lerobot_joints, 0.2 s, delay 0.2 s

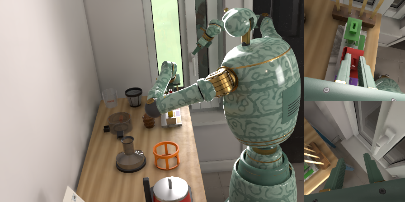R joints 124 57 -105 111 -125 70 26, 611 -248 243, 61 14 -78, 24 -97 0, 37. L joints 76 41 -63 117 -144 90 -4, 536 91 142, 38 -40 -83, -73 -69 0, 15. Torso joints 226. Base. Camera -740 1445 1040, 65 -61 -46, -72 -69 -10
{"right_j1.pos": 124.1, "right_j2.pos": 56.9, "right_j3.pos": -104.8, "right_j4.pos": 110.6, "right_j5.pos": -124.6, "right_j6.pos": 70.4, "right_j7.pos": 26.5, "right_grip.pos": 34, "left_j1.pos": 75.9, "left_j2.pos": 40.8, "left_j3.pos": -62.7, "left_j4.pos": 117.3, "left_j5.pos": -144.0, "left_j6.pos": 89.6, "left_j7.pos": -3.6, "left_grip.pos": 14, "t1.pos": 226.5, "forward.pos": 0.0, "left.pos": 0.0, "turn_left.pos": 0.0}

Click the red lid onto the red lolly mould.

{"right_j1.pos": 124.1, "right_j2.pos": 56.9, "right_j3.pos": -104.8, "right_j4.pos": 110.6, "right_j5.pos": -124.5, "right_j6.pos": 70.3, "right_j7.pos": 26.5, "right_grip.pos": 34, "left_j1.pos": 74.9, "left_j2.pos": 39.8, "left_j3.pos": -63.0, "left_j4.pos": 113.3, "left_j5.pos": -143.9, "left_j6.pos": 87.2, "left_j7.pos": -5.2, "left_grip.pos": 8, "t1.pos": 226.5, "forward.pos": 0.0, "left.pos": 0.0, "turn_left.pos": 0.0}
